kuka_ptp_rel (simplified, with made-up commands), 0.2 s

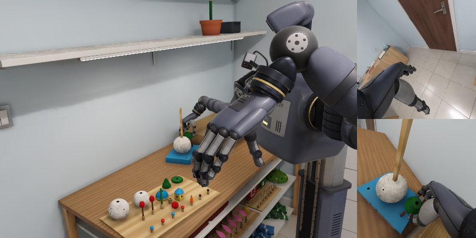R joints -26 50 78 44 73 -80 -58, 142 -787 860, 8 20 -98, 93 -38 0, 32, tips 14 14 124, 15 77 125, 6 44 66, -10 41 60, -22 40 54. L joints 89 72 -49 114 82 -98 37, 471 351 1249, 0 0 -100, -100 0 0, 96, tips 15 12 123, 21 -106 124, 4 -106 125, -13 -107 122, -28 -104 102. Torso joints 743. Camera 694 764 1489, -29 -91 -30, -95 32 -5

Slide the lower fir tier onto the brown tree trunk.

R: PTP_REL {A1 -0.02, A2 -0.02, A3 0.03, A4 0.05, A5 0.01, A6 -0.01, A7 0.01}
R: GRIP(16.5)
R: SET_thumb({thumb_x 0.5, thumb_y 3.5, thumb_z -0.5})
R: SET_index({index_x 0.3, index_y -2.0, index_z -0.5})
R: SET_ring({ring_x 0.0, ring_y -0.1, ring_z -1.3})
R: SET_little({little_x 0.9, little_y 0.0, little_z -0.7})
